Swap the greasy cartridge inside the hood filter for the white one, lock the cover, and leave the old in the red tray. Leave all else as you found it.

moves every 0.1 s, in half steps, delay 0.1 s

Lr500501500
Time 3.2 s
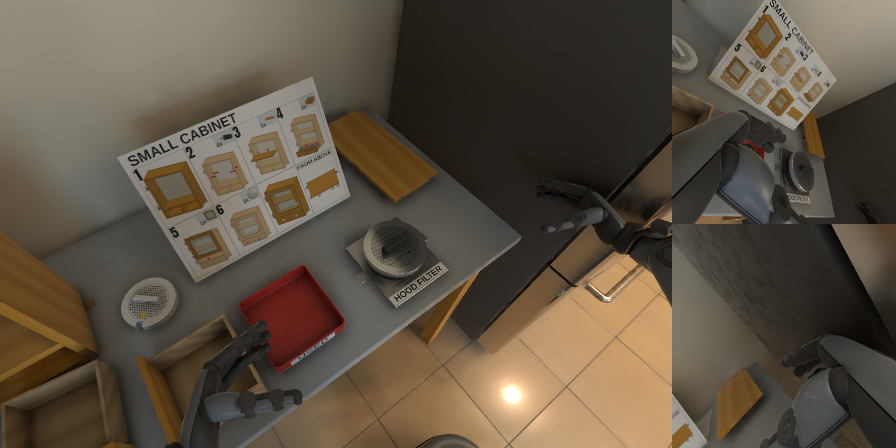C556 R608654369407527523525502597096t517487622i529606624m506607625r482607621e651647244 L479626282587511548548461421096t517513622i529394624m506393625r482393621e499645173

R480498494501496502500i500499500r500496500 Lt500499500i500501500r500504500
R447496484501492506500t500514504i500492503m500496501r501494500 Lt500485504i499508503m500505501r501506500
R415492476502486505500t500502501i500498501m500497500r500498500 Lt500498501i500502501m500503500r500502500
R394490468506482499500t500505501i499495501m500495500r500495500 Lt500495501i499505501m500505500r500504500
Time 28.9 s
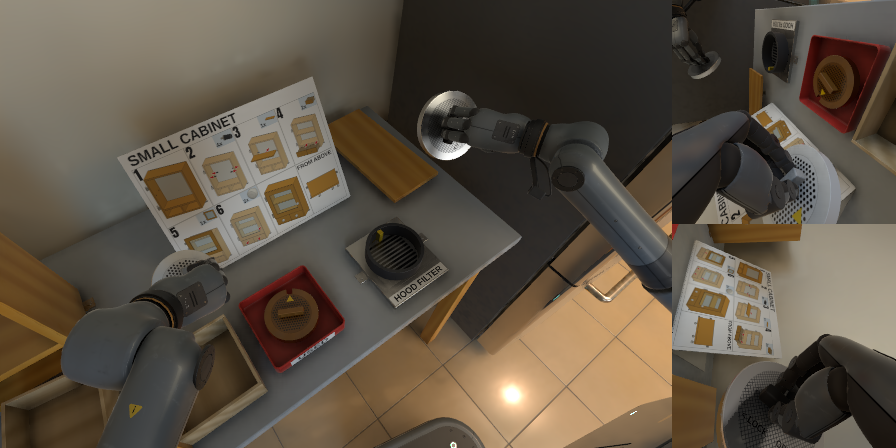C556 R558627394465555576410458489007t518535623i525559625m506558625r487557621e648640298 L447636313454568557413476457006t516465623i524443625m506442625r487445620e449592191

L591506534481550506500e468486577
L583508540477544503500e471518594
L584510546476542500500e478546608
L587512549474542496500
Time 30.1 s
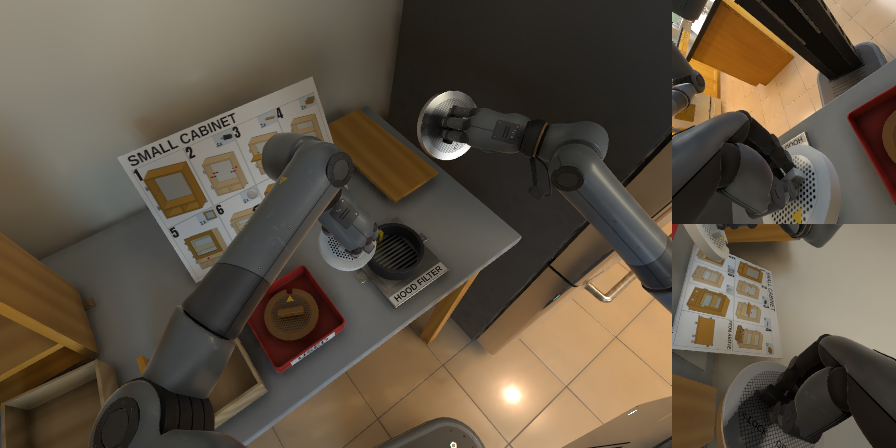C556 R558627395466555576410458490007t517535623i525559625m506558625r487557621e648640298 L511647344507596527428486568006t517465623i524443625m506443625r487446620e461606270

L589522548475538498500
L575532541479532498500
L549544527487522499500
L525550513494512501500
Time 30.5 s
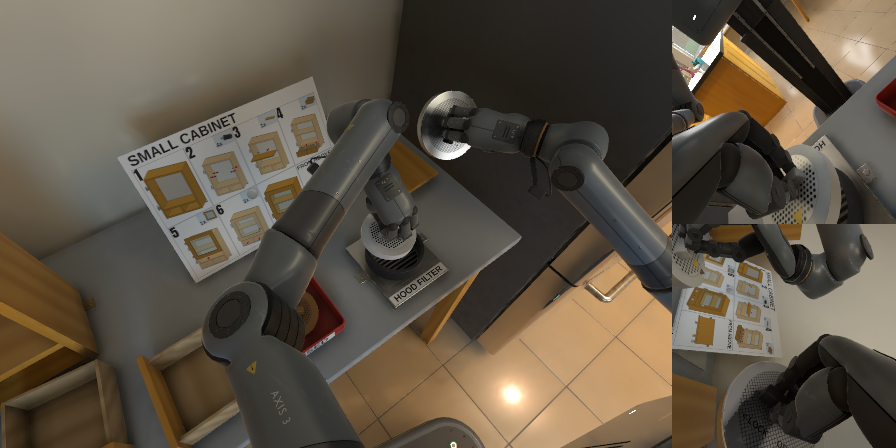C556 R558627395466555576410458490007t517535623i525559625m506558625r487557621e648640298 L527652352512599509446499584006t517465623i524443625m506443625r487446620e483603289

R497498497 L506542504
L498530501
R497498499 L497514499
hold
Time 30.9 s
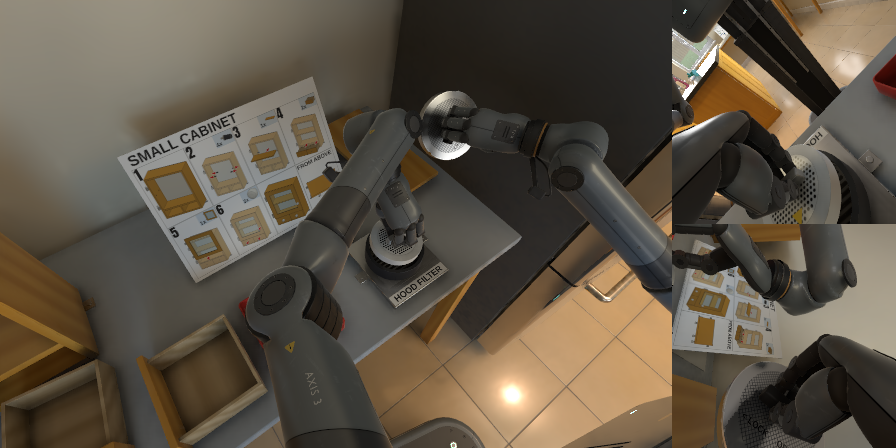C556 R557627394465555576410458489007t517535623i525559625m506558625r487557621e647640298 L528661353512599507449500586006t517465623i524443625m506443625r487446620e487605290

R502500499 L503498501
hold
R502498499
L500500500499500498500
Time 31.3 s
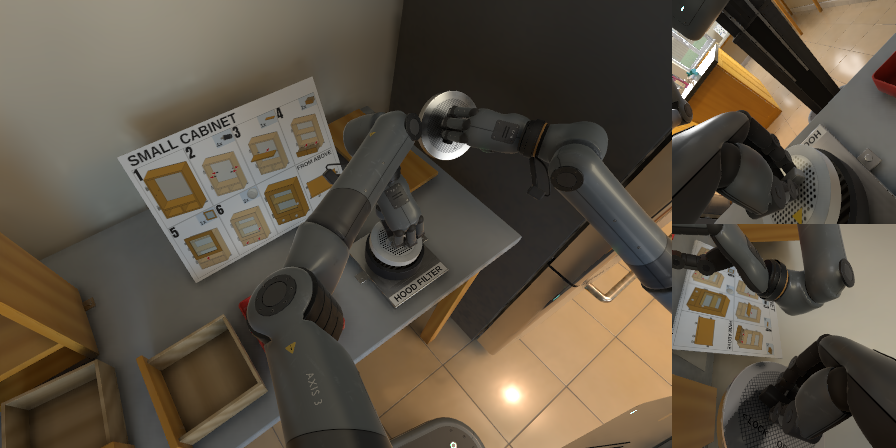C556 R558627395465555576410458489007t517535623i525559625m506558625r487557621e648640298 L528661353512599507449500586006t517465623i524443625m506443625r487446620e487605290

L498502501498498495500
L499504503496496491500
L497506503495496489500
L499506503495498489500
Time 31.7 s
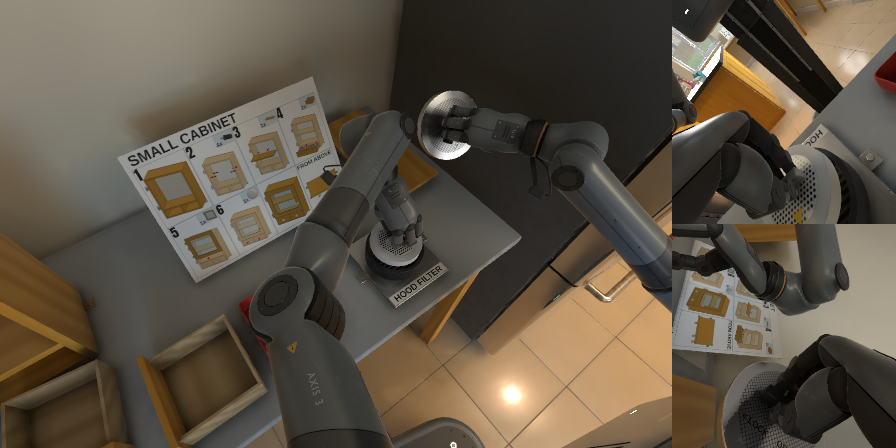C556 R558627395465555576410458489007t517535623i525559625m506558625r487557621e648640298 L528662354517598505447505585006t517465623i524443625m506443625r487446620e488605290

L499506503496498491500
L498506501497498493500
L498508501
L500510500
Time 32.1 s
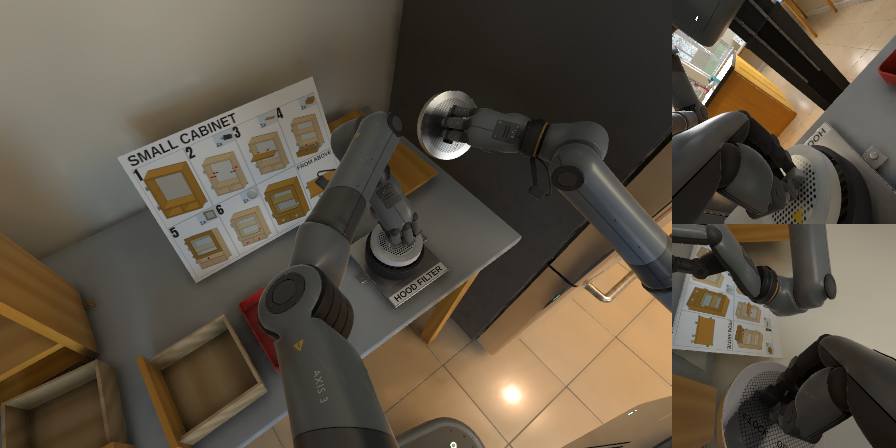C556 R558627395465555576410458489007t517535623i525559625m506558625r487557621e648640298 L528664354523597503446510584006t517465623i524443625m506443625r487446620e490605291

L500510500
L499510498t505470487i498522489r500501500
Rt507544473r500495499 L501508497e498496501
L502510499e499490503
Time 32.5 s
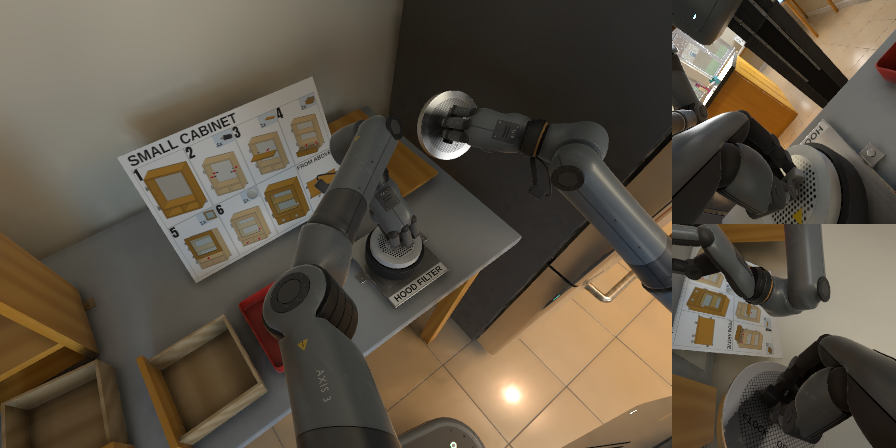C556 R558627395465555576410458489007t517535623i525559625m506558625r487557621e648640298 L528666354523597503446510584006t517465623i524444625m506443625r487446620e491606291

L498510501e502492504
L498510501e503496501
Rr500494498 L498514501e505500502
L499516503
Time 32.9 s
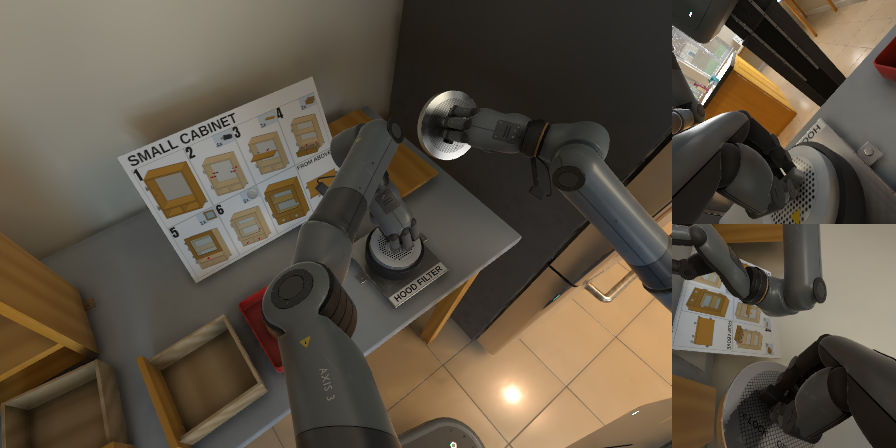C556 R558627394465555576410458489007t517535623i525559625m506558625r487557621e648640298 L528667354522597503447510584006t516465623i524443625m506442625r487445621e491604292

L499500503500500500500t506472488m500513493r500503499
hold
hold
hold
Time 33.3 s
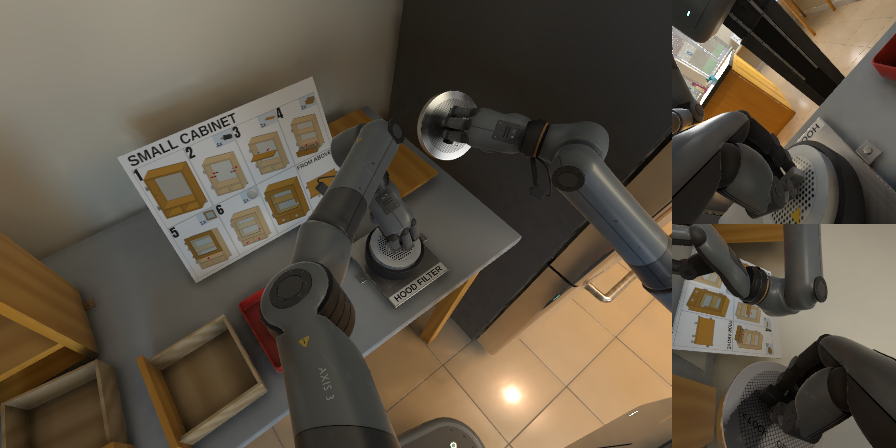C556 R558627394465555576410458489007t517535623i525559625m506558625r487557621e648640298 L528667354522597504447509584006t517464623i524442625m506441625r487444621e491604292

hold
hold
hold
L498502501498496496500
L497500499498494495500
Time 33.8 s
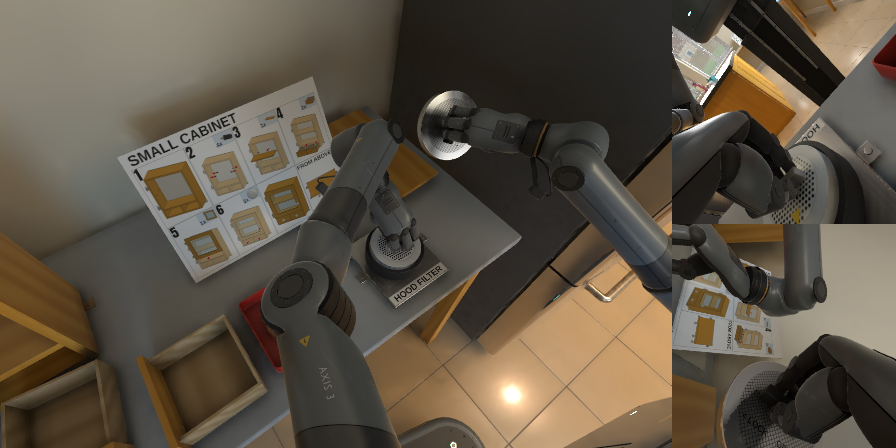C556 R558627394465555576410458489007t517535623i525559625m506558625r487557621e648640298 L528667354522597503447509584006t517464623i524442625m506441625r487444621e491604292

L496498500497494493500
L496498500496494495500
L497502499497496497500
L499508498
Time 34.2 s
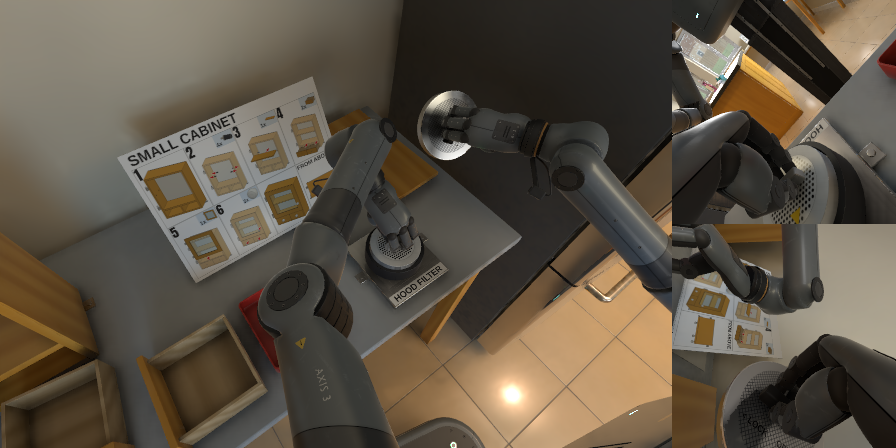C556 R558627395465555576410458489007t517535623i525559625m506558625r487557621e648640298 L528667354526597502443513581006t517465623i524443625m506442625r487445621e490605291

L501510497
L500508500
L500508500
L500508500
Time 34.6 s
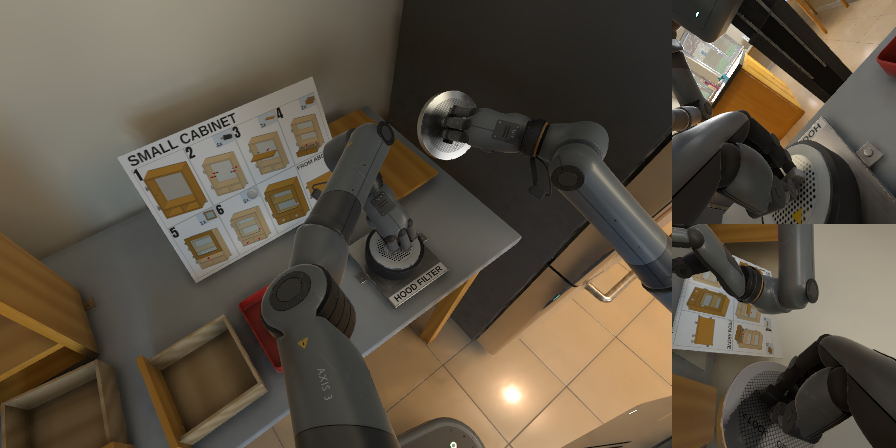C556 R558627395465555576410458489007t517535623i525559625m506558625r487557621e648640298 L528669354526596502443514581006t517465623i524443625m506442625r487446620e491605292

L499510498
L499510498
L499510498
L500508500
